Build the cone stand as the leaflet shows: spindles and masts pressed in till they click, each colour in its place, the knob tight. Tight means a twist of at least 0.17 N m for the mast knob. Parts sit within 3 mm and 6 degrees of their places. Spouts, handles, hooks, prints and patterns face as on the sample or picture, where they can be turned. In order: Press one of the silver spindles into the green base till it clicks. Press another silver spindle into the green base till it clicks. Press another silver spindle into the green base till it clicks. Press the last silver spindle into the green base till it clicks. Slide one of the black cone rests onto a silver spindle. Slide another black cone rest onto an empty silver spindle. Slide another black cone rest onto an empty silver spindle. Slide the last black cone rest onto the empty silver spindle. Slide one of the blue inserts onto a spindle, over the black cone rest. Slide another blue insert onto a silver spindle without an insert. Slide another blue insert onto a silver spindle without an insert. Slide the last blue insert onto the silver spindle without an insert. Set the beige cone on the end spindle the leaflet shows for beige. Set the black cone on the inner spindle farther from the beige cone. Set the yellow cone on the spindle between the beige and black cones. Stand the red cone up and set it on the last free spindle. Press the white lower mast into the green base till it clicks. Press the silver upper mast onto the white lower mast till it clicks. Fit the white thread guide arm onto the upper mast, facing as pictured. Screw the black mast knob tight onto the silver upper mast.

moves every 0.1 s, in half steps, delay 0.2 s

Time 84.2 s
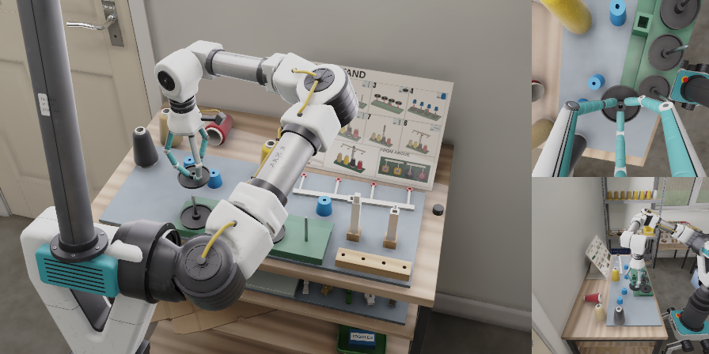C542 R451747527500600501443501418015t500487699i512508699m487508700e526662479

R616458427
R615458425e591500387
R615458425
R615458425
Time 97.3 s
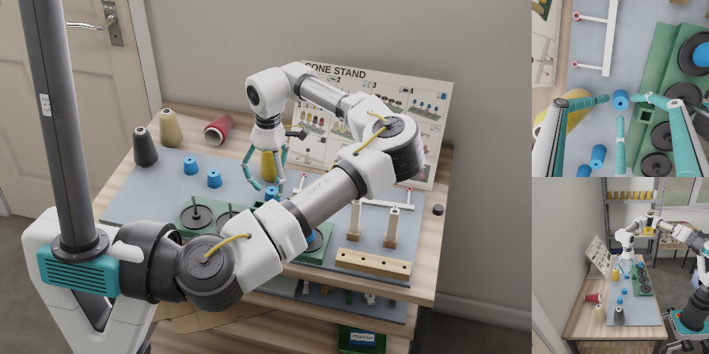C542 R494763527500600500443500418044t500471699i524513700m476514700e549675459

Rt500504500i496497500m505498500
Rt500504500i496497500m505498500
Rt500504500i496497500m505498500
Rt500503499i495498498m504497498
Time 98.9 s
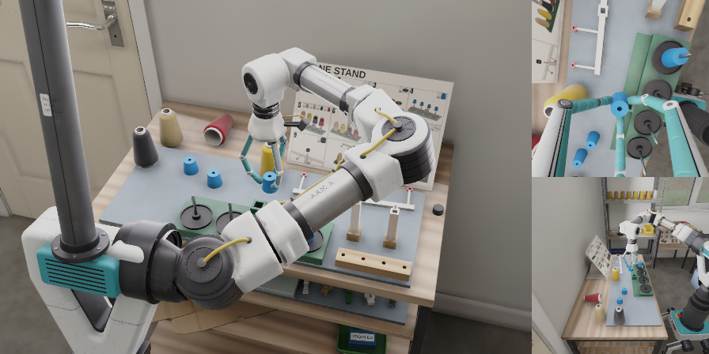C542 R493743515500600501443501418029t500478699i517510699m482510699e553667447

R492480407
R493504436
R494514466
hold
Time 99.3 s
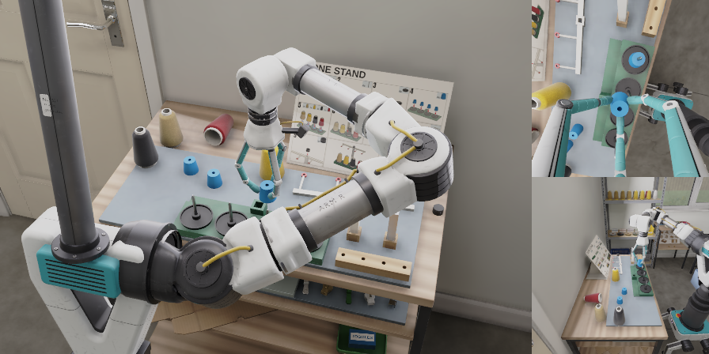C542 R492737498500600501443501418029t500478699i517510699m482510699e557666436

hold
hold
hold
hold
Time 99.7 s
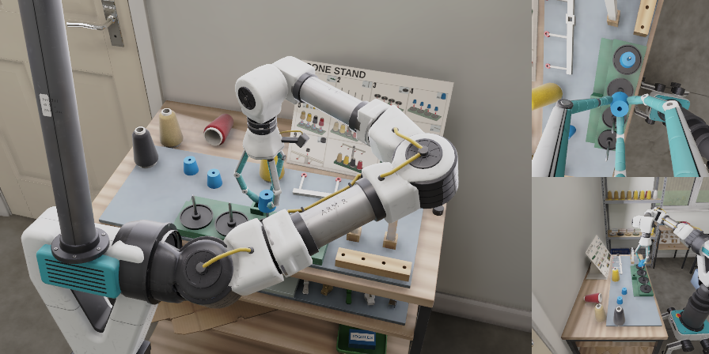C542 R492739495500600500443500418029t500478699i517510699m482510699e558667436

R499508499
R499522499
R499538499
R499550499
R497564500
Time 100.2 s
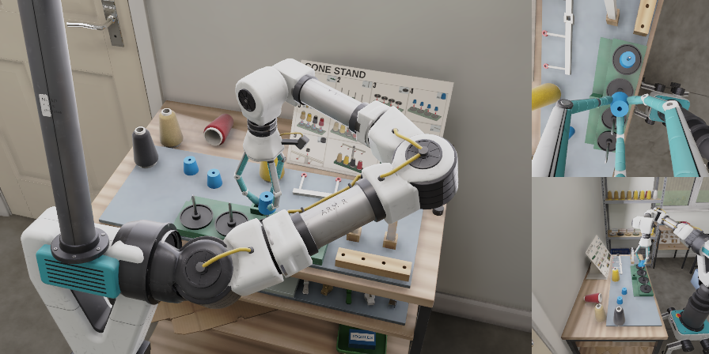C542 R492742495500600500443500418029t500478699i517510699m482510699e558668436

R497572497
R497566497
R497550497
R496528499
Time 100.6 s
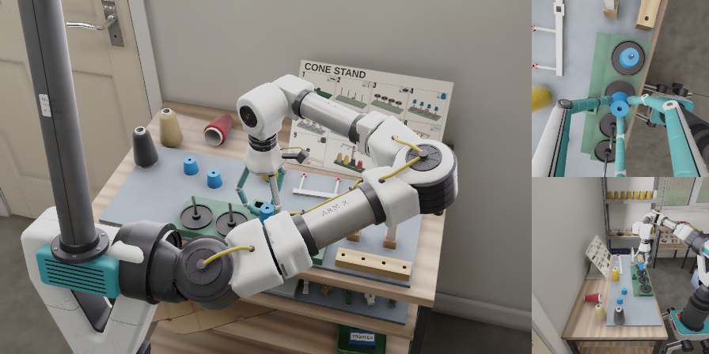C542 R492752495500600500443500418029t500478699i517510699m482510699e559673438

hold
hold
R499500499
R499498499
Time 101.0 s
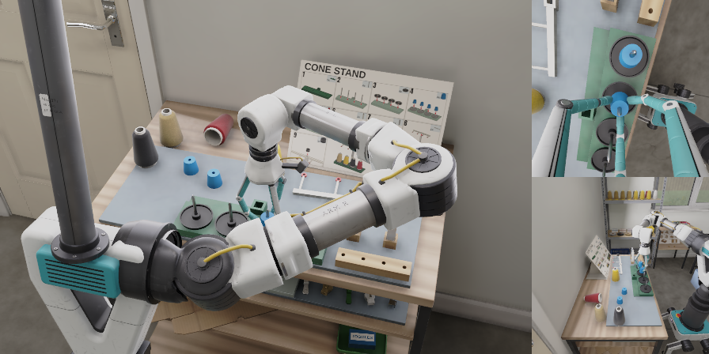C542 R492756495500600500443500418029t500478699i517510699m482510699e559674438

hold
Rt500505499i494496498m507495498
R497498500t500499500i500500501m500500501
Ri501500500m499501500
R497496500t500499500i501501500m499501500e501496496
R499486499t500498500i502501499m498501499
R499472499t500497500m498501500
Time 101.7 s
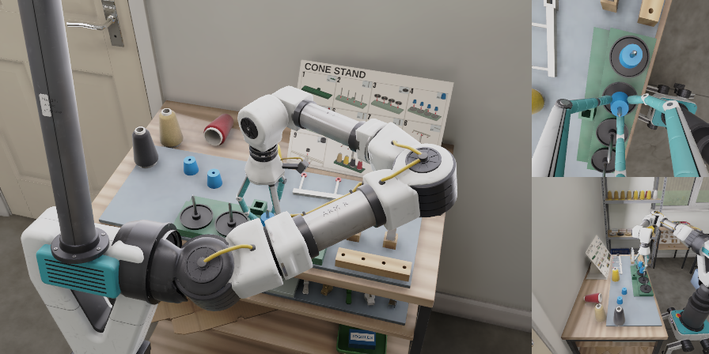C542 R492756495500600500443500418033t500476699i519511699m480512700e559674438

R496448499t500491500i509505500m492504500
R496420499m492504500
R484410516
R467416544i503502500m497502500e473456538
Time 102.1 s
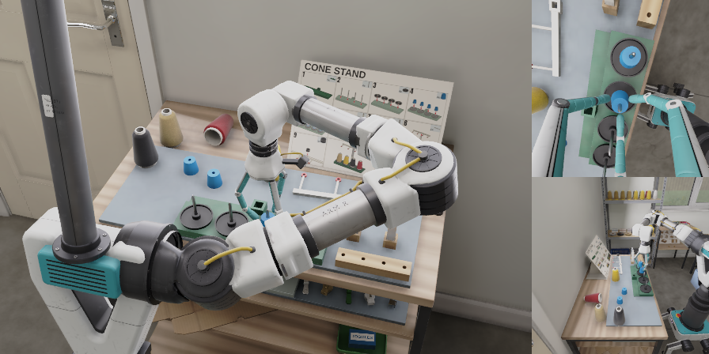C542 R492750495500600500443500418049t500468699i526515699m474515699e559671437

R445444572500500500500
R431478592
R424506602
R422524606
